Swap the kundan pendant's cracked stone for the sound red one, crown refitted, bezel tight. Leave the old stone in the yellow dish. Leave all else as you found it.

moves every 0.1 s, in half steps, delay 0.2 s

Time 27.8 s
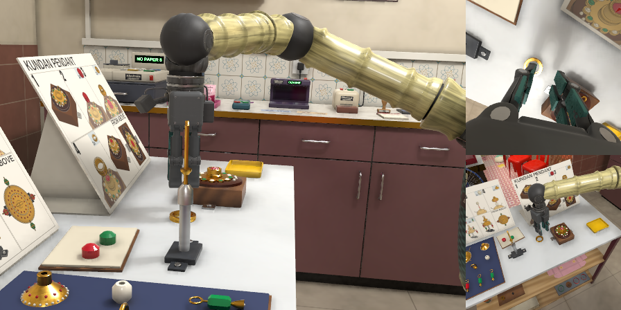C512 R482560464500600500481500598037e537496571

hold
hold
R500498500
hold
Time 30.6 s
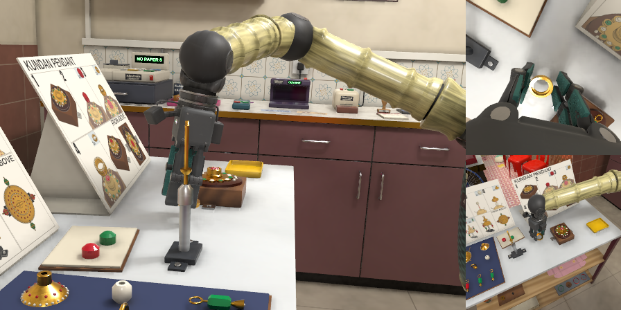C512 R483564458481598495477500597045e538495572

R538482492493504534500e525462517
R540486492494504536500e522462509
R540490492494504536500e518466501
R542494490493504534500e514472493
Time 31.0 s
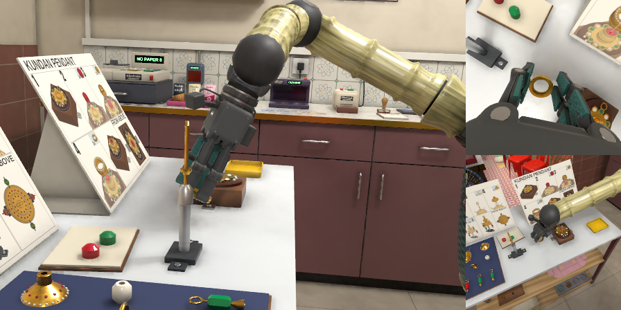C512 R490559457455589491480500598045e543486577

R542496490493504534500e509476484
R542500490493504534500e505480476
R544502490496504536500e501484466
R544504490496506536500e494490456
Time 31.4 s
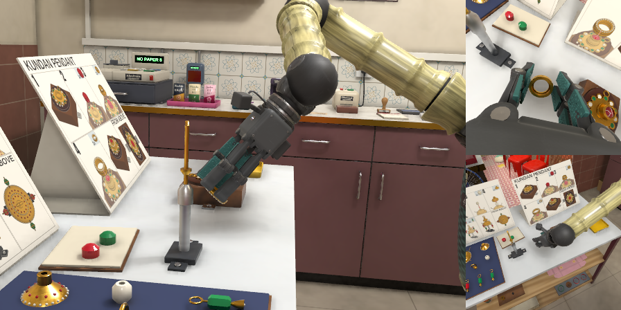C512 R498558455432572488483500599045e547480576

R542506490496506536500e490494446
R538510490496506536500e487498438
R536514490496506536500e485502429
R534514491496506536500e485504421
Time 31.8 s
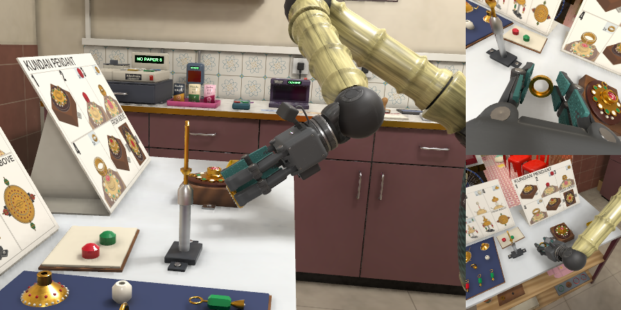C512 R508558453414550489487500599045e546477567

R532516491498504536500e496490402
R528518493498506536500e515464373
R524518495498506536500e530456357
R516520495499506530500e530468369
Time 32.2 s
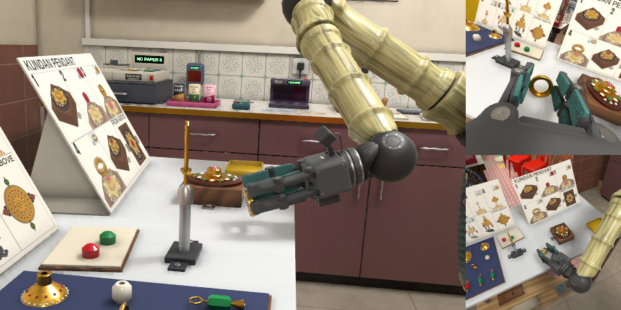C512 R515561451404524490490501599045e544476550

R508518498499506522500e527482393
R502510500e515490441
Re505498480
hold
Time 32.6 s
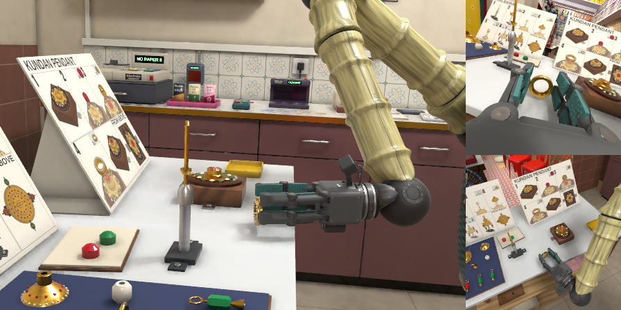C512 R519565450400501493493501600045e550469522

hold
hold
R500502500e508494490
R500504500e515488477
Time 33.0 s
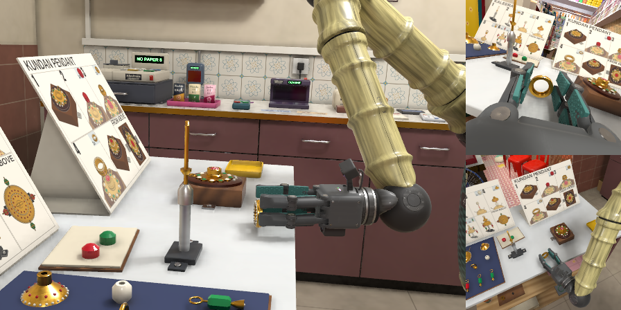C512 R519566450400501494494501600045e550469520

R502504500e517486475
R500504500e517488477
R500504500
R500502500
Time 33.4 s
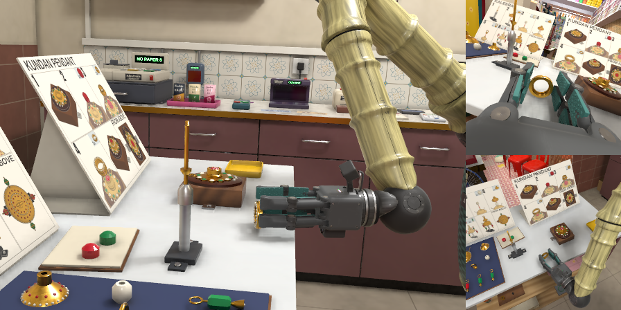C512 R519566450400500494494501600045e553466516

hold
R500500500500500502500
R500502500
hold
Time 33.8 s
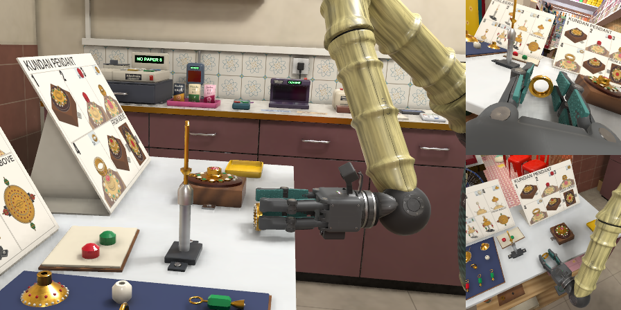C512 R519567450400500494494501600045e554466515

R500502500
R500500500
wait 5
R500500500500500500515
hold
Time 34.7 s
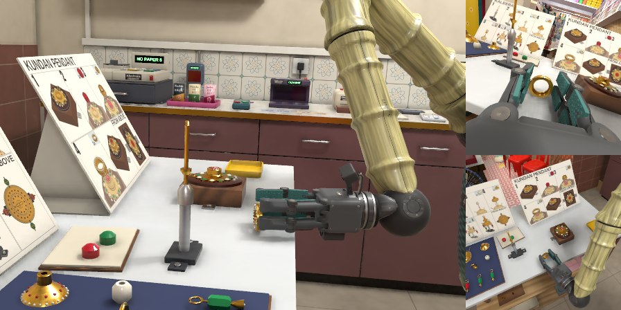C512 R519567450400500494494500600045e554466514

hold
hold
hold
hold
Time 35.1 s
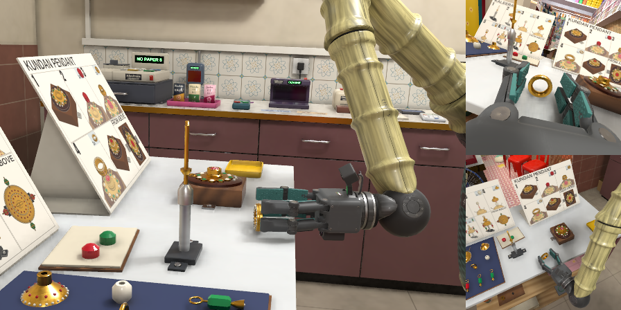C512 R519567450400500494494500600060e554466514

hold
R500496496502500492503
R500494494501500482500
R498492496501500474500
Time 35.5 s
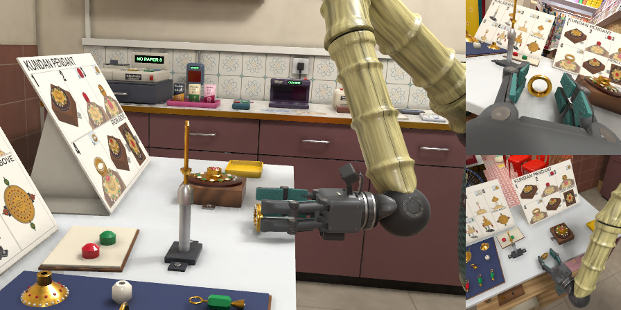C512 R519567450400501494494500600060e554466514

R494494500503500468500e505476572
R492494500504500464500
R494492500502498464500
R494492498502498464500e505488578
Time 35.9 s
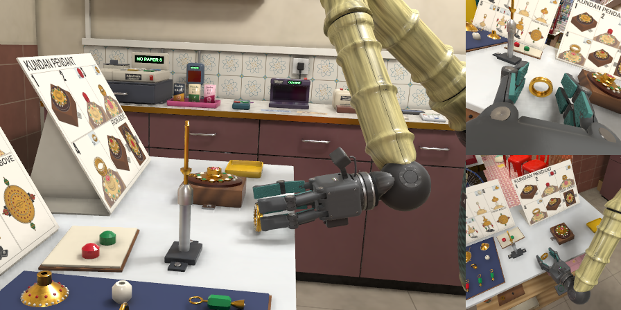C512 R518566450402521494494500600063e555462525

R492494500502500464500e501494572
R492496500502500464500e503496564
R494494498502498464500e503498558
R492496498500498464500
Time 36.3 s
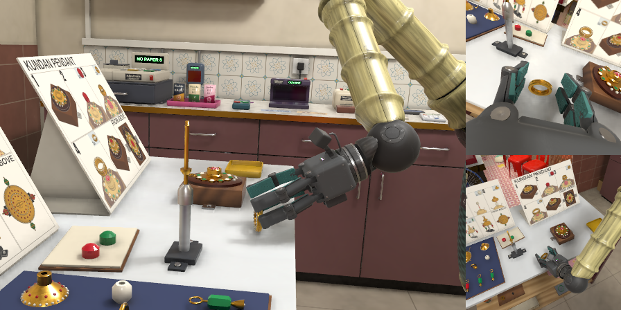C512 R516565450412547495494500600063e556458540

R490498500501500466500
R492500500502500464500e496512540
R492496498502500464500e492518538
R490498500503500466500e487522533
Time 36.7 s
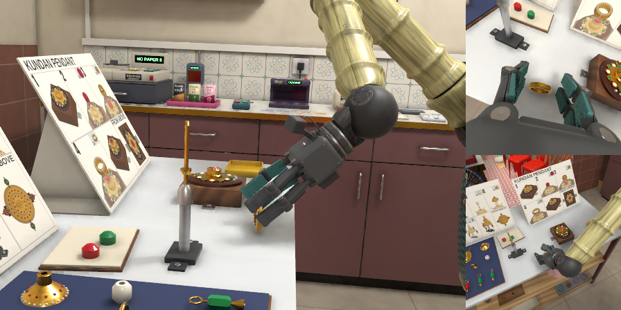C512 R515565449428569496494500600063e557458551

R490500500503500466500e483526529
R492502498502500464500e479530525
R492502500502500464500e477534521
R492504500501500466500e473540517
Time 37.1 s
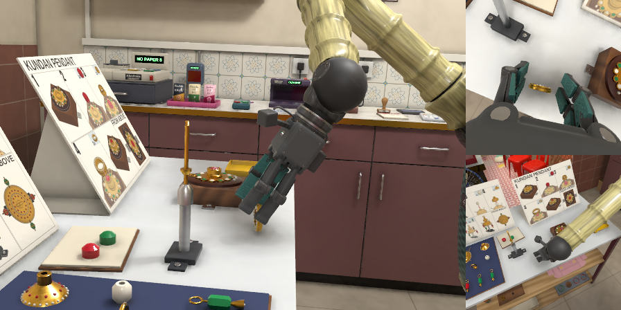C512 R513564449449586497494500600063e554463558

R492506498501500466500e471544513
R492506498502500464500e470546507
R492506500502500464500e470548503
R494508500503500466500e470548499
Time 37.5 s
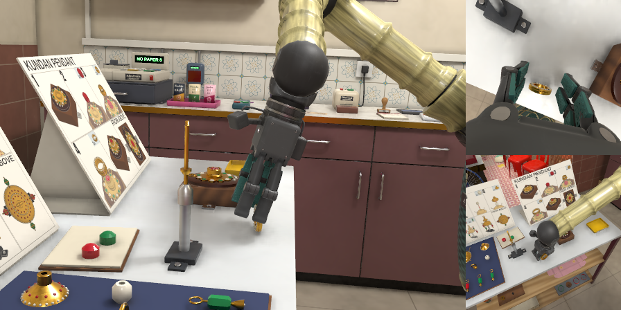C512 R512565449474597498494500600063e549471562

R494508500503500466500
R494508500502500464500
R494510500502500464500
R494510498503500466500
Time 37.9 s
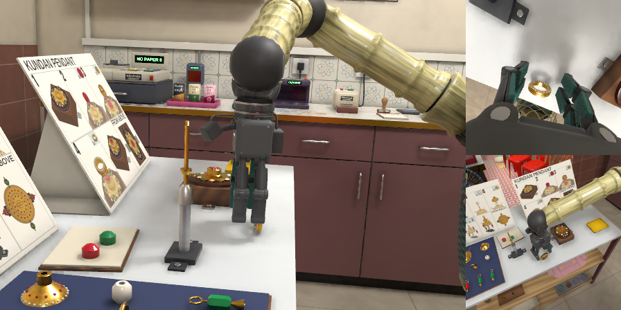C512 R510566449498600500494500600063e542482562

R496510498503500468500
R498508498503500472500e479544487
R498508500503500478500
R498504500501500488500
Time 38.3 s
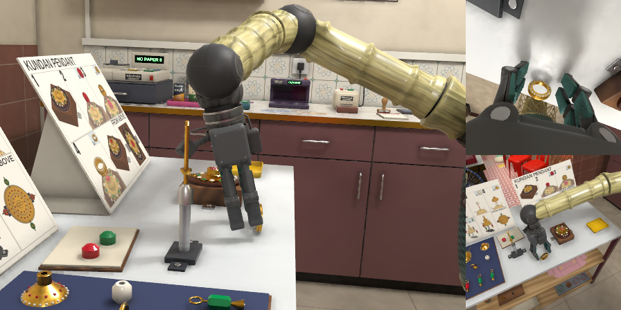C512 R509569449527596501494500600063e537492559

hold
hold
hold
R502502500
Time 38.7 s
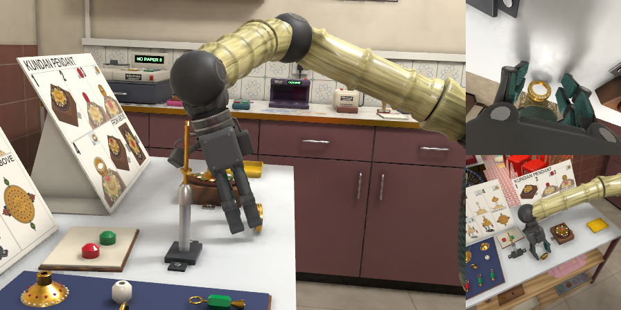C512 R509569449534594502494500600063e534497557

R504502500500500500473
R504500498
hold
hold
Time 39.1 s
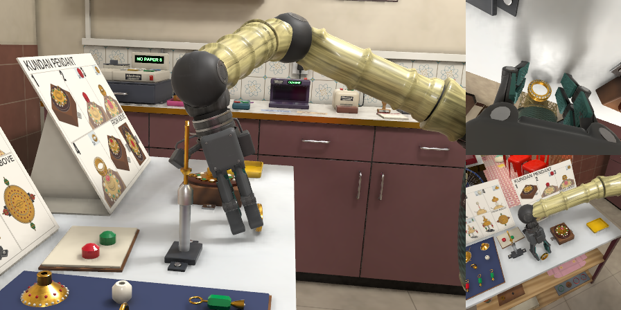C512 R509570449534594502494500600055e534497557

hold
hold
R500490502500500510500
R500480502499500518500
R500478502497500528500
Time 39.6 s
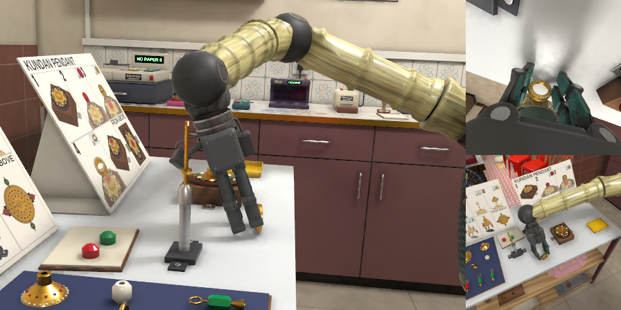C512 R509569449534594502494500600044e534497557

R496484504497500534500
R494486506498500536500e527454521
R496486506498500536500e527456523
R496488508498500536500e529454519
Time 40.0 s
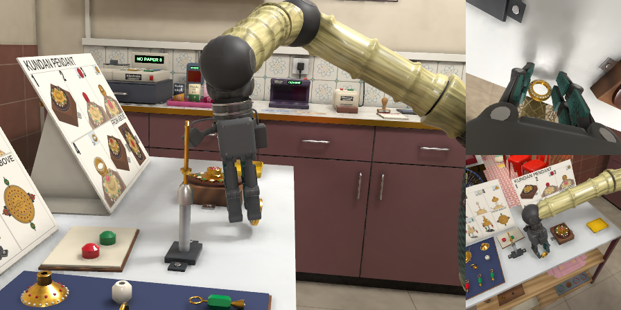C512 R509566450512599501494500600044e539487560

R494490508498500536500e529454515
R492494510498500536500
R492496510498500536500
R494496510498500536500
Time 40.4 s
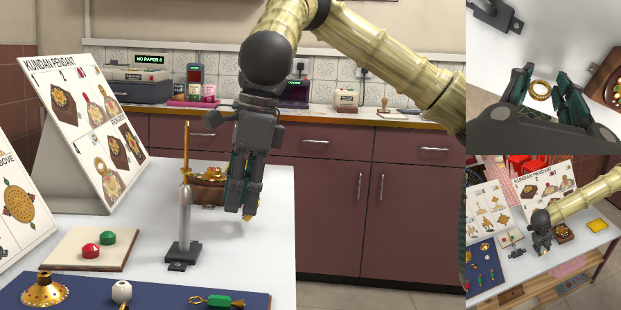C512 R507564451484599499494500600044e545477564

R496496510498500536500e528462501
R494500510498500536500e524468499
R494502510498500536500e524468493
R494504510498500536500e521470487
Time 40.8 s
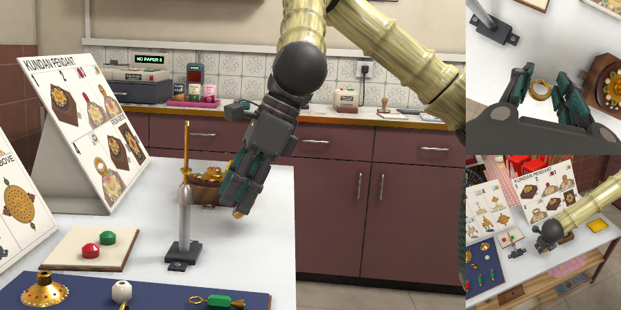C512 R506563454460592497494500600044e552468565

R496504510498500536500e515476483
R496506510498500536500e509482478
R496508510500500536500e503490474
R498508508500500536500e497498470
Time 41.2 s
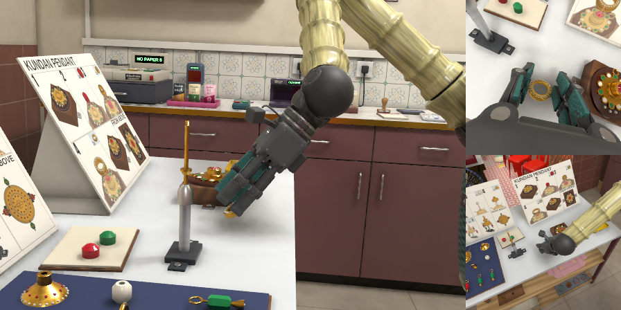C512 R505564456434575495493501600044e556462563

R498510506498502538500e491504466
R500510506498502538500e486510461
R502510506498500536500
R504510504497500530500
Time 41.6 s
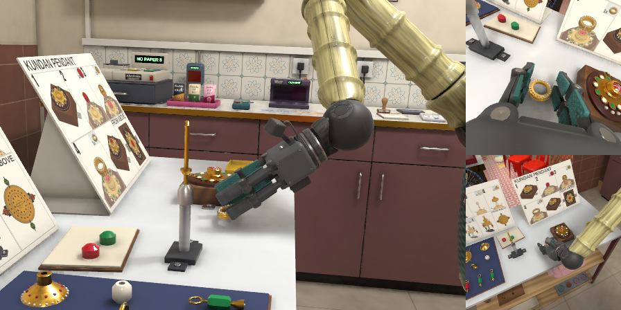C512 R504566458416553494493500600044e555461557

R504508502499500522500
R502506500501502512500
hold
R500500500500500500500
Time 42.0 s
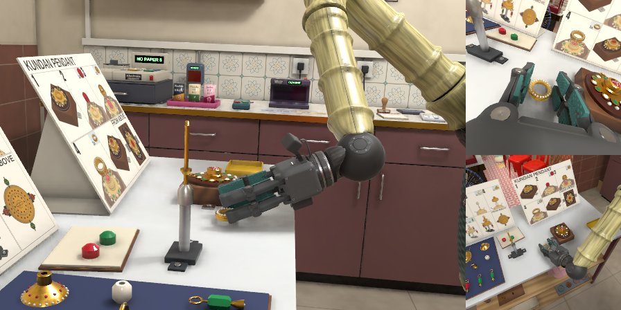C512 R505568459407536493493500600044e553463549

hold
hold
R500500500
R500504500
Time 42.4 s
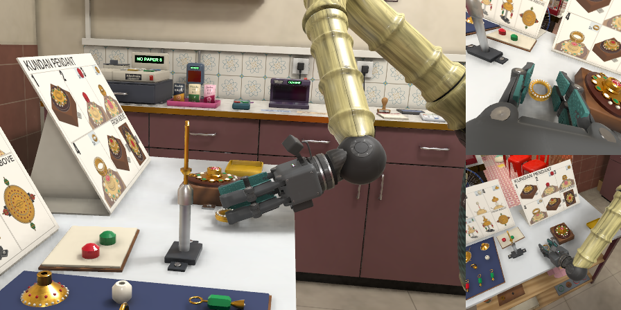C512 R505568459407535494493500600044e552464548

hold
R500504500
hold
R500502500
hold
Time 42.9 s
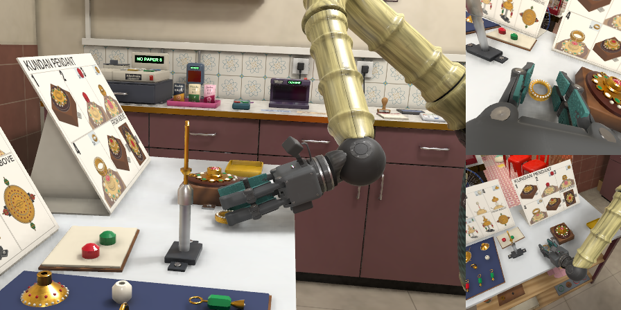C512 R505569459407535494493500600044e552464547

R500502500
hold
hold
R500502500
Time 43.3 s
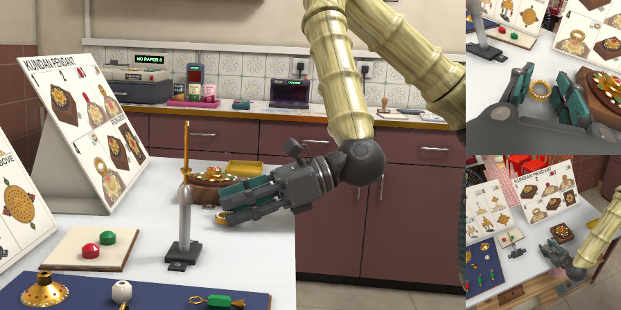C512 R505569459407535494493500600044e552464547

hold
R500502498
R500500500
hold
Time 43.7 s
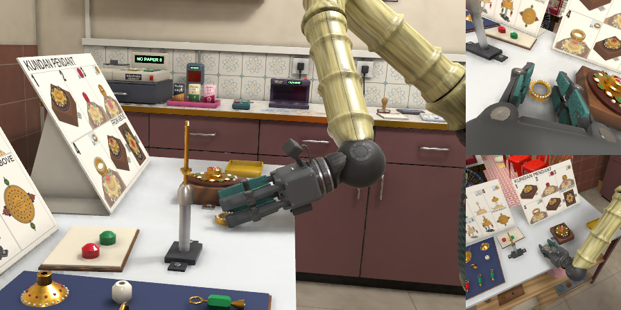C512 R505570459406535494493500600044e552464547

hold
hold
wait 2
R500500498500500500512
hold
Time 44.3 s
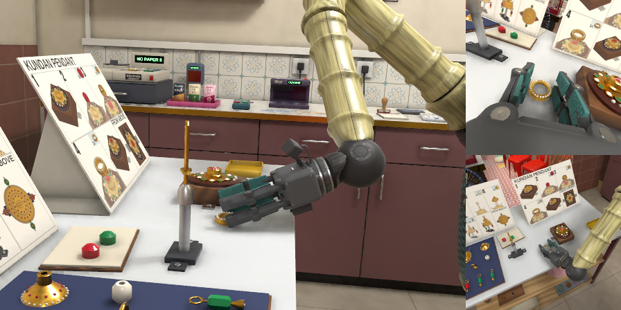C512 R505570459407535494493500600044e552464547

hold
hold
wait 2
R500492500500500492500
R500484500501500482500
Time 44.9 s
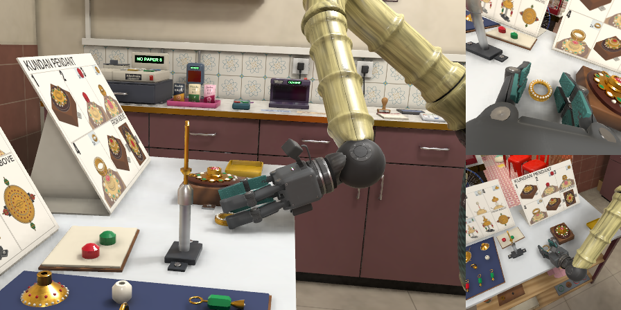C512 R504570459407535494493500600056e552464547

R498472502503498474500
R498464500503498468500e532470555
R498456500503498466500e535470557
R496452502503498466500e534472551
